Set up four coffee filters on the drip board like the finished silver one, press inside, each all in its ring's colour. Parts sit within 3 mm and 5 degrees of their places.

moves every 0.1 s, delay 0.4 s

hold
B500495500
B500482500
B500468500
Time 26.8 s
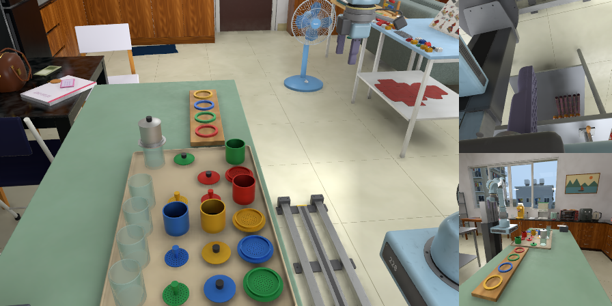C533 R571568461500600499489501599072e607495391

B500460499
B500465499
B500479500
hold
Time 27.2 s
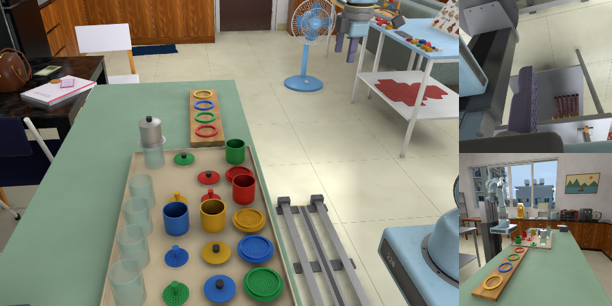C533 R570568466500600500489500599072e606495394

hold
hold
hold
hold
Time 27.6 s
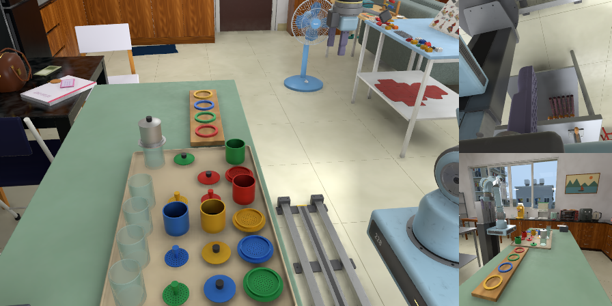C533 R569568479500600499490501599072e605496409

hold
R494502493
R486505485
R477508475
R471511468
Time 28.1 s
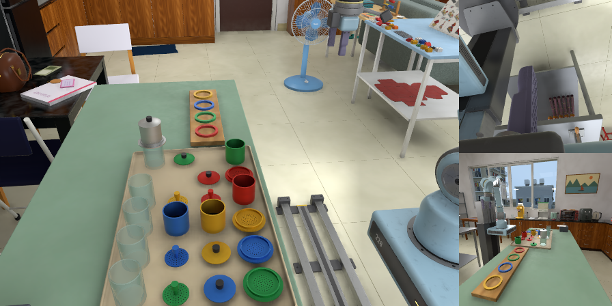C533 R569568478500600499489501599072e605495408

R467512463
R466512462
R465512462
R465512462
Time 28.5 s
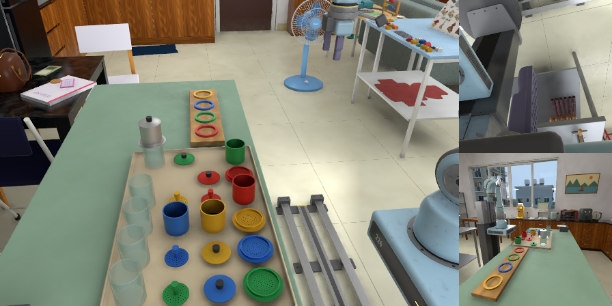C533 R563570472500600499490501599072e605495406

R466513463
R465513462
R465513462
R466513461
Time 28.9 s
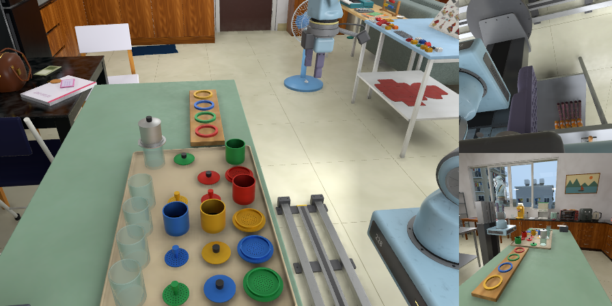C533 R549576455500600499490501599072e603495402

R466512463
R465512462
R466512462
R465513461500500501500
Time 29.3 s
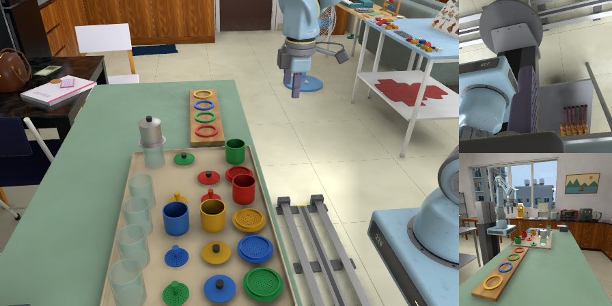C533 R534581438500600499490501599072e597495401

R465513462
R466513462
R466513462
R466512463
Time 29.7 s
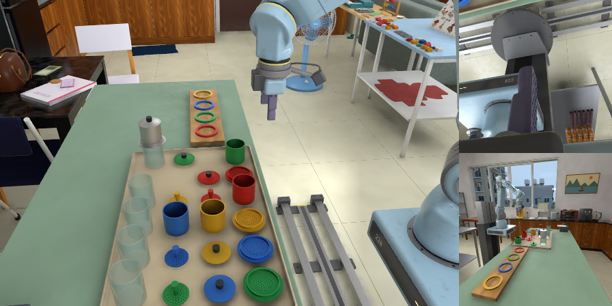C533 R517587419501600500490501599072e586498401

R465513462
R466513462
R466513462e467519493
R466514463
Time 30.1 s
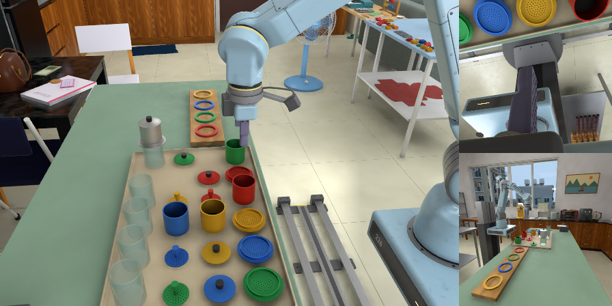C533 R504592405500600500490500599072e576502401

R466514463
R466514461
R466515462
R466516464
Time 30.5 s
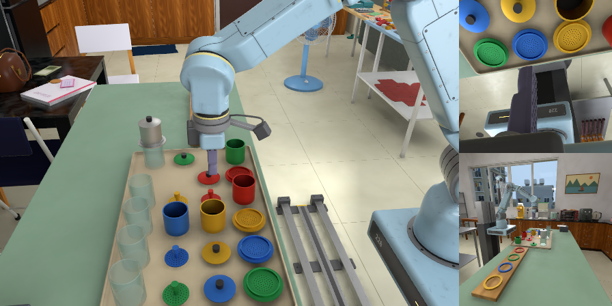C533 R489598387500600500490500599072e561509397

R466517463
R467517463
R470517467
R474517471
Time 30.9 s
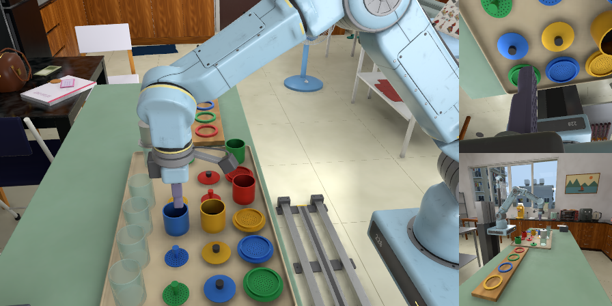C533 R473605369500600500490500599072e543523388

R482516480
R490514489
R496508496
hold
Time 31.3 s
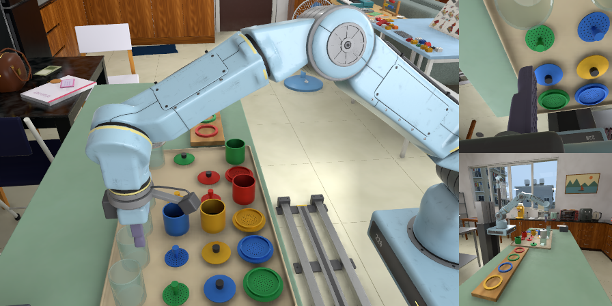C533 R460612355501600500489500599072e534535380

hold
hold
R497508497500501500500
R495517494
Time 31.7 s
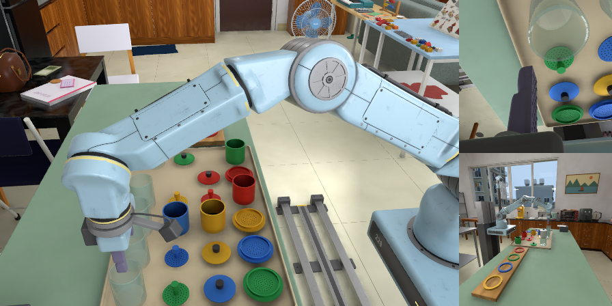C533 R455618349500600500489500599072e529543375

R496522495
R498521499
R500522500
R500524500
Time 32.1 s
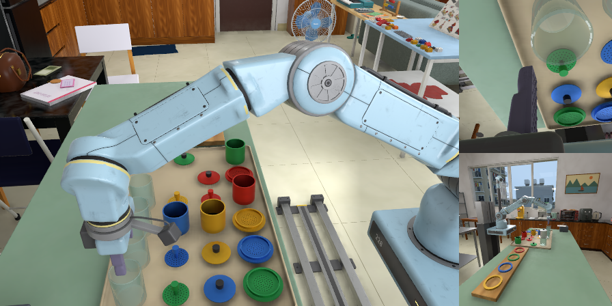C533 R454621347500600500490500600072e527545374

R500516500
hold
hold
hold
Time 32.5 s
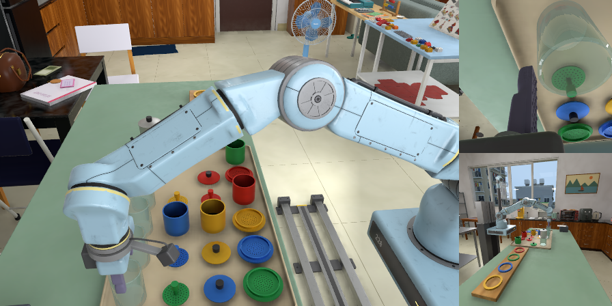C533 R454630347500600500490500600072e526549374

R500500500499500500460
R500500500499500500460
R500500501500500500460
R500500500500500500460
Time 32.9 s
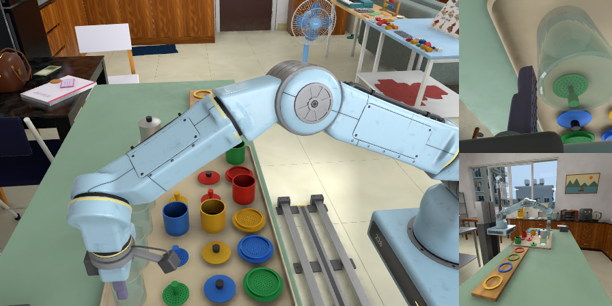C533 R454632347500600500490500600072e525551374

R500500500500500500490
R500500500500500500490
R500498500500500500490
R500490500
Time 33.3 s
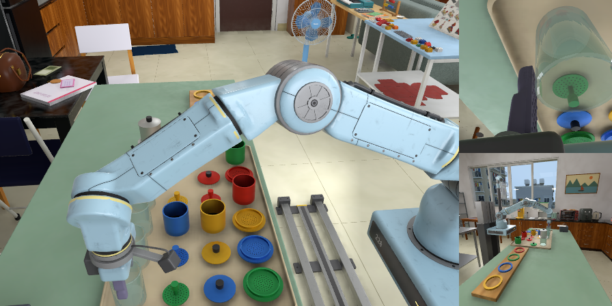C533 R454632347500600499490501600058e525550374

R500479501
R501464503
R501454506
R503451513
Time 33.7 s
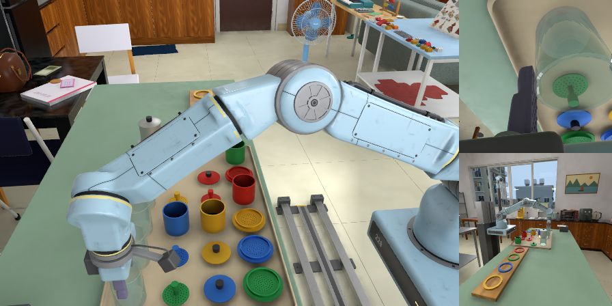C533 R454632347500600499490501600058e525550374

R504456522
R506471534
R507486543e510482527
R508498549e509485531
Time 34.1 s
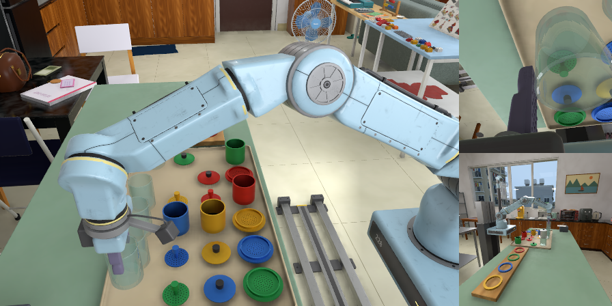C533 R454615349500600499490501600058e528544375

R509503551501500500500e509488530
R510505552
R510505554
R510504554
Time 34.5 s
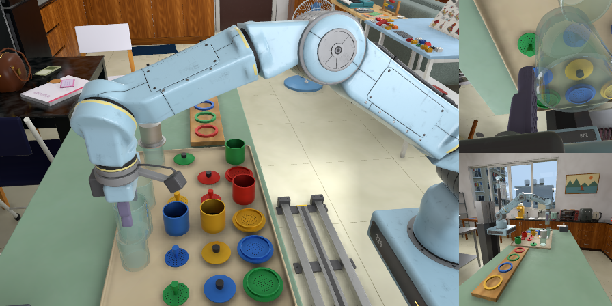C533 R457605365500600499490501600058e533535383

R510505553
R509505552
R509505553
R509504554
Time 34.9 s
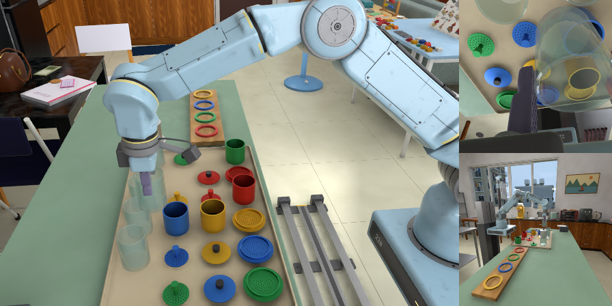C533 R461607388500600500490500600058e537530396

R510505553
R510505554
R510505554
R510505553
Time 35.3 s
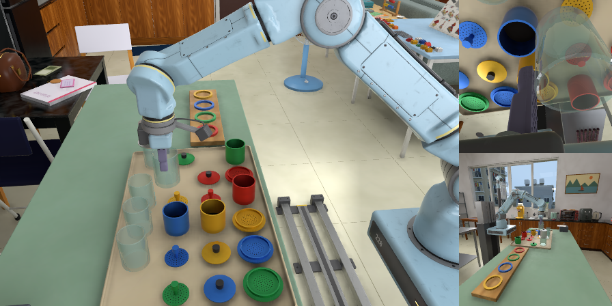C533 R464609411500600499490501600058e541529408

R510505552
R509505552
R509505553
R510505552
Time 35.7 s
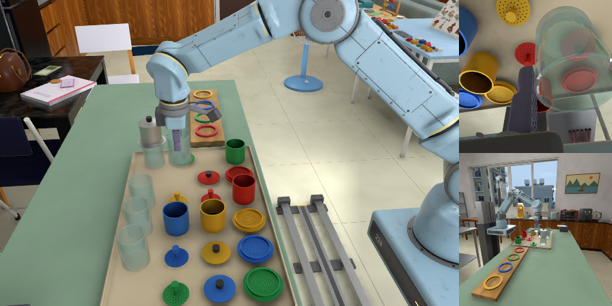C533 R468611435500600499490501600058e543531419

R510505554e504518529
R509505553e503522528
R510506553e501524526
R510506551e500527525
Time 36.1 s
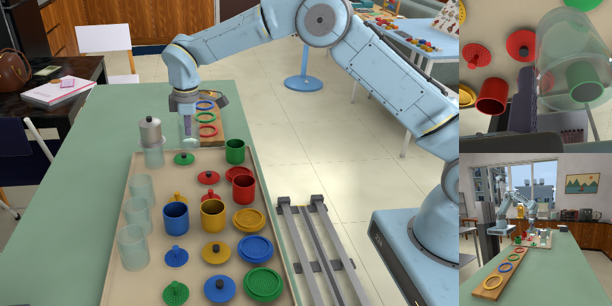C533 R473614461500600499490501600058e545537433

R509508553
R509512549
R508515541
R505516527
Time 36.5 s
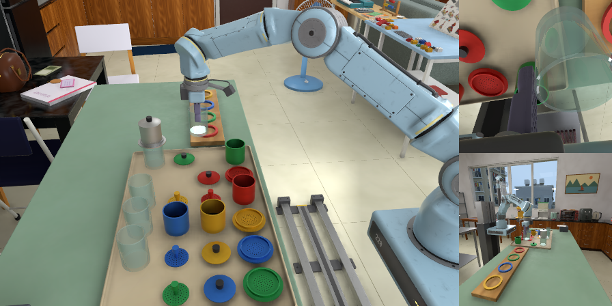C533 R476616481500600499490501600058e546545442

R502516515
R500509505
hold
hold
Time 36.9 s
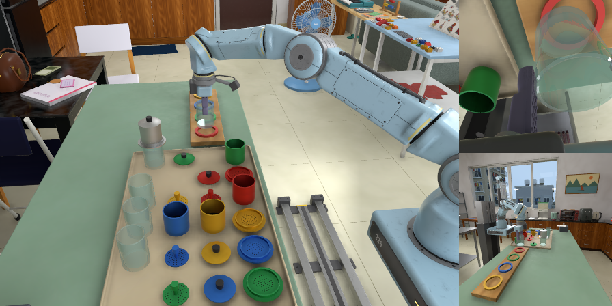C533 R480623502499600499490501600058e545564453

hold
hold
R500503500
R499506500499500500500
R499509500
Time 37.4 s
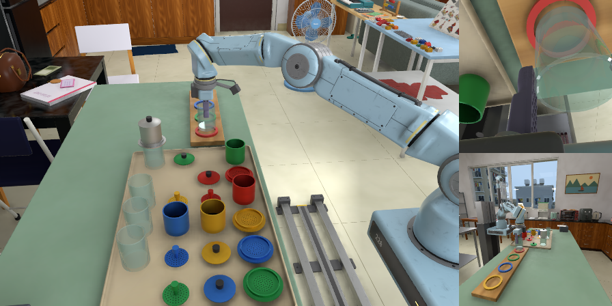C533 R480625503499600499490501600058e544566454

R500510500
R501507500
R500502500
hold
hold
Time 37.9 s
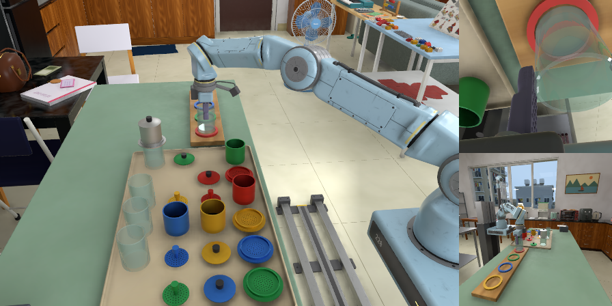C533 R479628503499600498490502600058e544568454

hold
R500500500500500500514
hold
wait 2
R500498500
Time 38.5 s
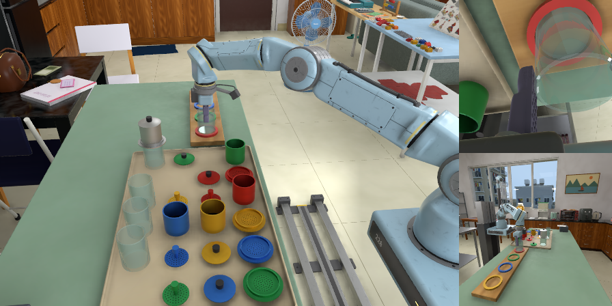C533 R479629503499600498490501600058e544568454

R500490499
R500479497
R499468492
R497462484
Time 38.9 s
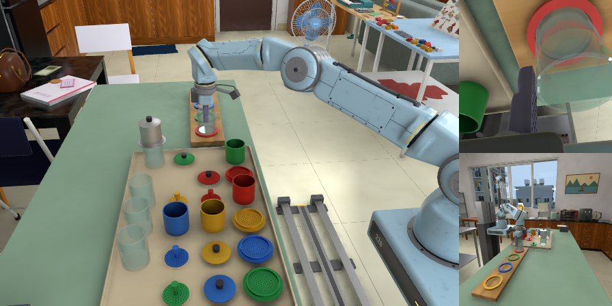C533 R479629503499600498490501600072e544568454

R493464470
R491472457
R489481450
R489487448
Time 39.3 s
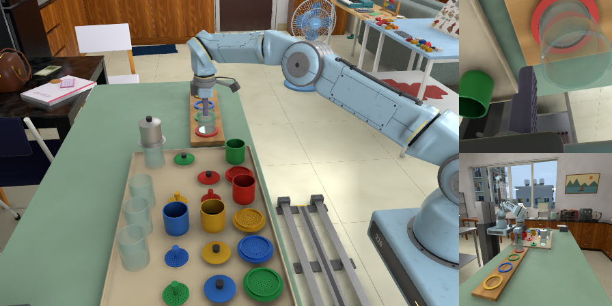C533 R479621501499600499490501600072e544564453

R488492447
R488495447
R489498446e499481477
R489499446e498485478
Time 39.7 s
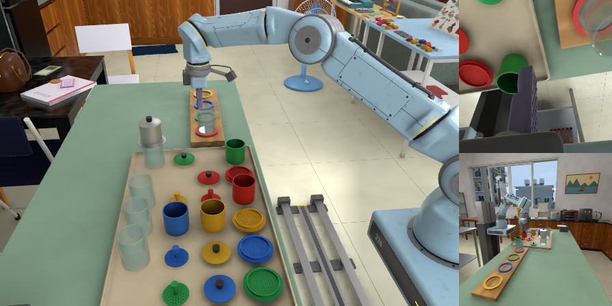C533 R475608482499600499490501600072e546543440

R488500446
R488502447
R488503446
R488504446
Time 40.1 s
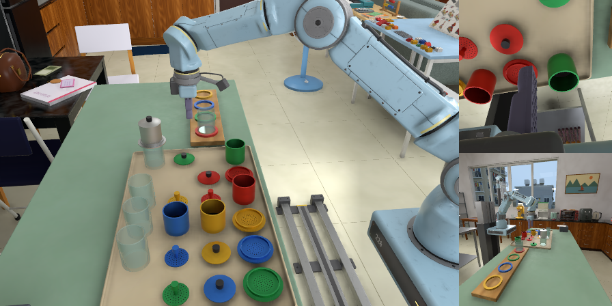C533 R471606461500600499490501600072e545536432

R488504445
R489504446
R489504447
R488505446
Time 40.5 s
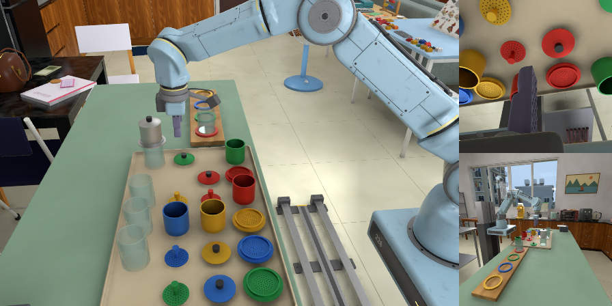C533 R466607434500600499491501600072e542532418

R488506447501500500500
R488507447
R489507448
R489509448
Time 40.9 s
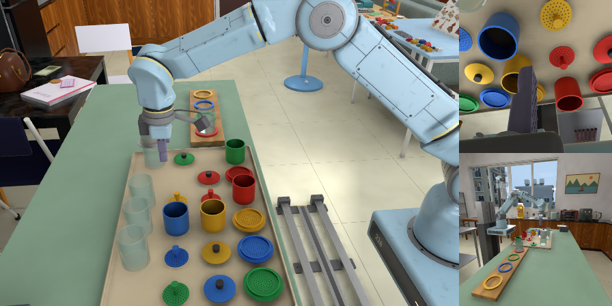C533 R462608413500600499491501600072e539531410

R489510450e487515477
R490512455
R494513470
R497513482
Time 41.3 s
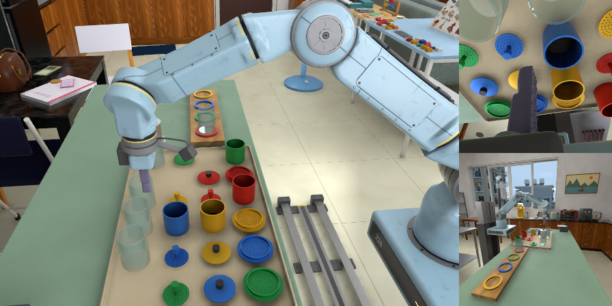C533 R457611390500600500491500600072e534534397

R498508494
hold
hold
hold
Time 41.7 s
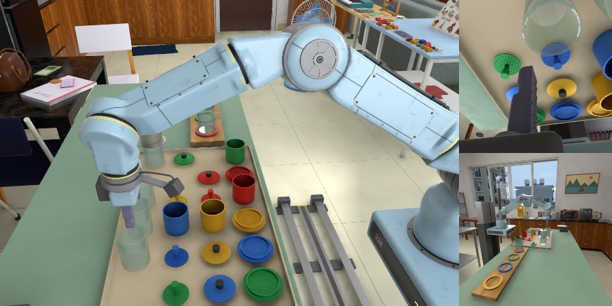C533 R453616371500600500490500600072e529540388

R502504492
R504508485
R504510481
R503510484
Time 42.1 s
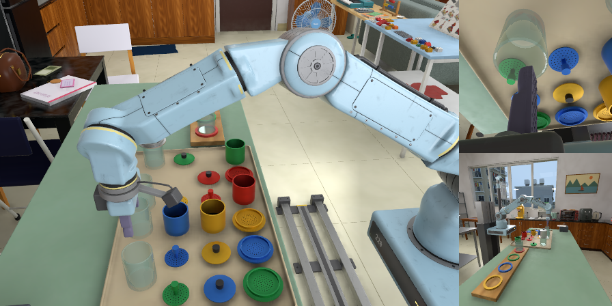C533 R453619370500600500491500600072e529542387

R502512490
R501516497
R500522500
R500524500
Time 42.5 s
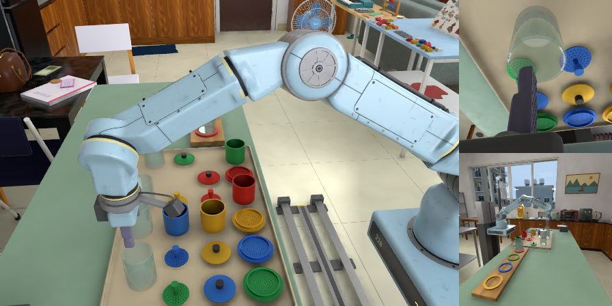C533 R454621365500600500491500600072e528542384

R501521501500500499500
R501521502
hold
hold
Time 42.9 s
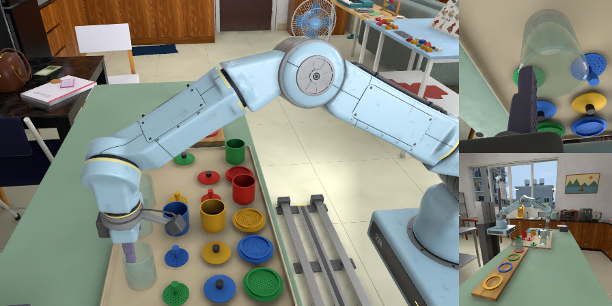C533 R455627362499600500490500600072e527544383

hold
hold
R500492500
R500484499
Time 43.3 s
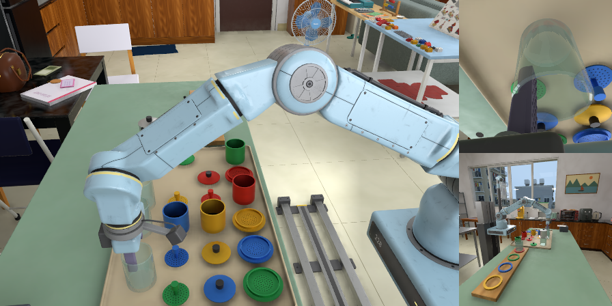C533 R455633362500600499491501600072e526547383

R501474499
R502469497
R505473493
R508481489
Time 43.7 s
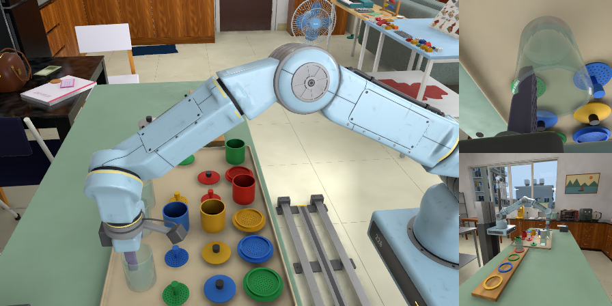C533 R455631362500600500491500600072e526546383

R508493490
R505502494
R502505497
hold
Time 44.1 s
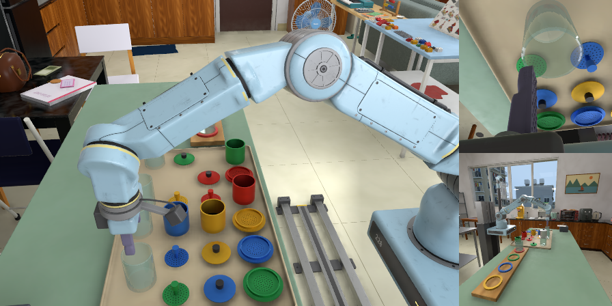C533 R456620361500600500491500600072e530540382

hold
hold
R497508500
R495515500
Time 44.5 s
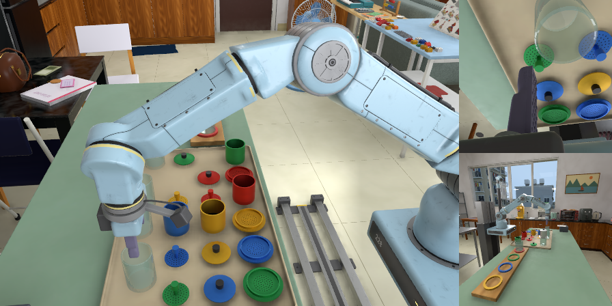C533 R458619358500600500490500600072e531538381

R496519500
R499518500
R500522500
R500524500
